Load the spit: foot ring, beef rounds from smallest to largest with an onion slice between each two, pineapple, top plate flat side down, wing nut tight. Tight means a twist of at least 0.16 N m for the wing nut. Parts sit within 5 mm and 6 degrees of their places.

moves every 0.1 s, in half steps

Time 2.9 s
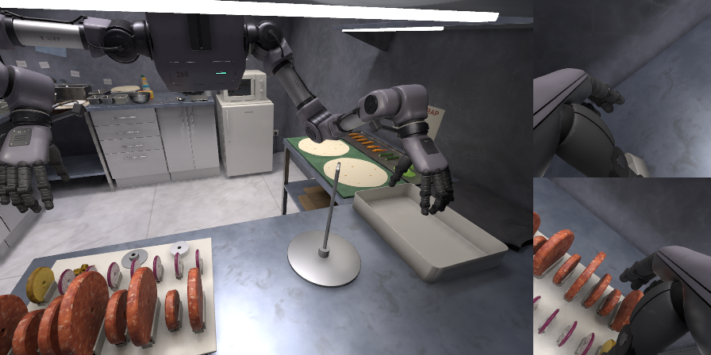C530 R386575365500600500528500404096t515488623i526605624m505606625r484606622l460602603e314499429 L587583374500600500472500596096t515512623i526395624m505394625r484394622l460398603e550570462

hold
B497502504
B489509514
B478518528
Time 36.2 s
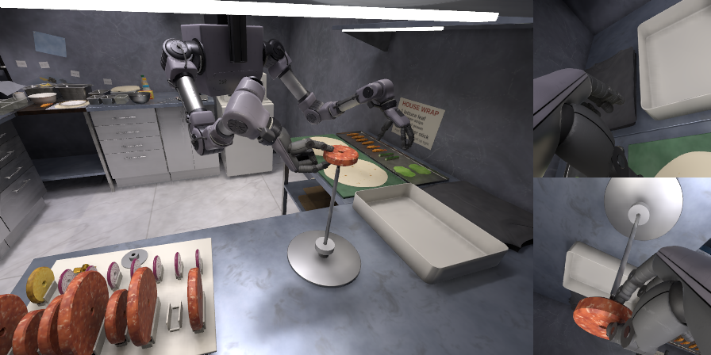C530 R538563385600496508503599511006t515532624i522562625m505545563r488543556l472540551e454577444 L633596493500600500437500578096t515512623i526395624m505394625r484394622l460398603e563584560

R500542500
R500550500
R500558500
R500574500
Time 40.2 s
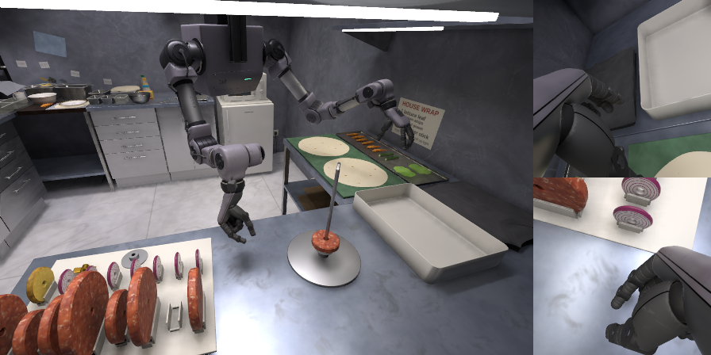C530 R487624383560576476421562498008t515530625i522563626m505544574r489540566l473538560e445595466 L632596493500600500437500578096t515512623i526395624m505394625r484394622l460398603e563584560

R452500502487516535500
R452500502487516535500
R453500500488514533500
R453500500487514535500
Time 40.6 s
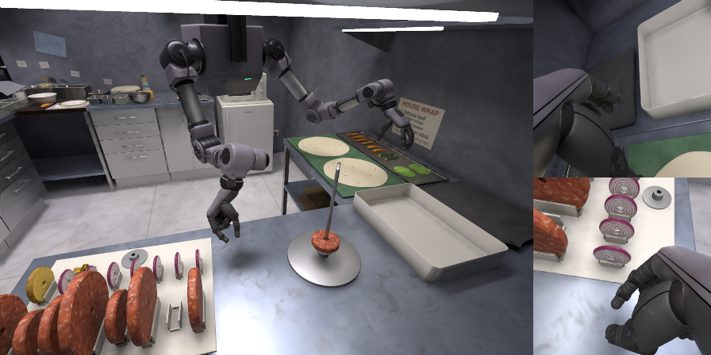C530 R476624383538585464409541502008t515530624i522563626m505544574r489540566l473538560e447596469 L633596493500600500437500578096t515512623i526395624m505394625r484394622l460398603e563584560

R453500500487514535500
R453500500487512535500
R451500499487512535500
R448502499485512534500
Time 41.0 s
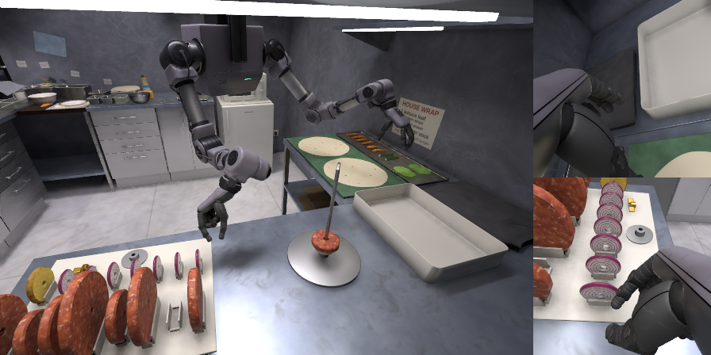C530 R465624382512587453402518508008t515530624i522563626m505544574r489540566l473538560e447597472 L633596493500600500437500578096t515512623i526395624m505394625r484394622l460398603e563584560

R448502499484510535500
R451502499485510534500
R461502499490508527500
R473500500493506520500
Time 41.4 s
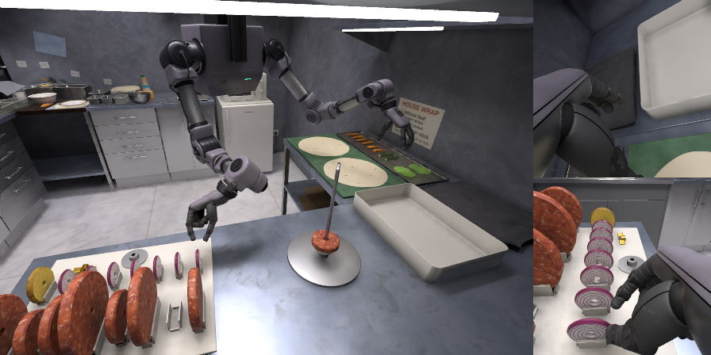C530 R455624382490583445401497513008t515530624i522563626m505544574r489540566l473538560e445598473 L633596493500600500437500578096t515512623i526395624m505394625r484394622l460398603e563584560

R487500501494502511500
hold
R500502500500500500500
hold
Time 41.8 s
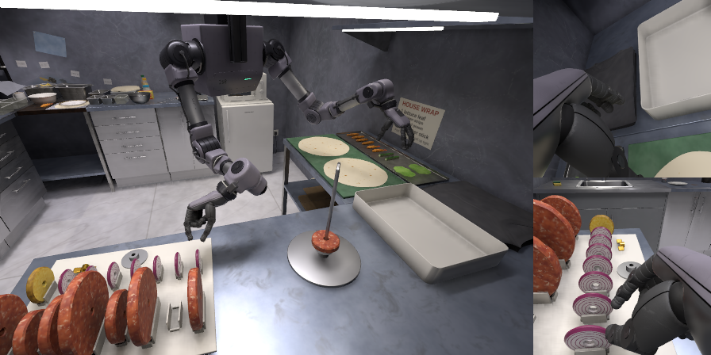C530 R454624382488582444401494514008t515530624i522563626m505544574r489540566l473538560e444598474 L633596493500600500437500578096t515512623i526395624m505394625r484394622l460398603e563584560

R500502497
R503516490
R504532481501502498500
R503540475
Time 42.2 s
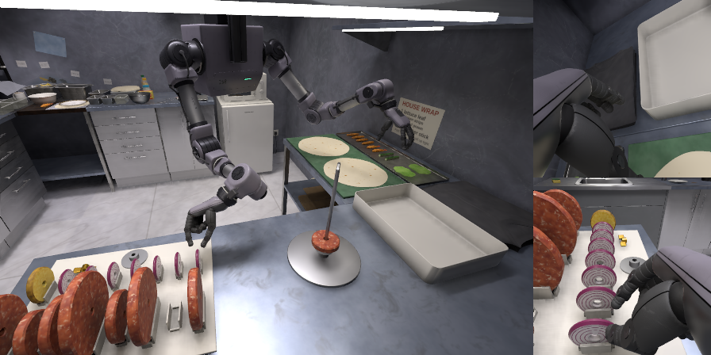C530 R454629379487582444401495515008t515530624i522563626m505544574r489540566l473538560e445598472 L633596493500600500437500578096t515512623i526395624m505394625r484394622l460398603e563584560

R503540475t501502500i500496500
R505528484t500506500i499493500
R503514492i499493499
Rt500505500i499492499
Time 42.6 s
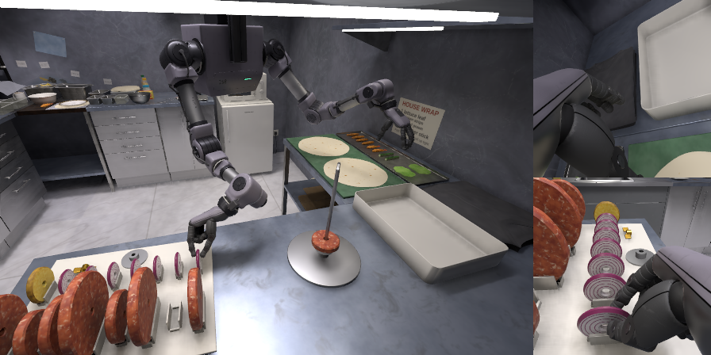C530 R455634376487582445401495515000t515535625i521556626m505544574r489540566l473538560e446596469 L633596493500600500437500578096t515512623i526395624m505394625r484394622l460398603e563584560

Rt500505500i499493500
Rt500501499i500498499
Rt501507497i500494497m500500499r500500499l500500499
Rt502512496i499489495m500500497r500500497l500500497
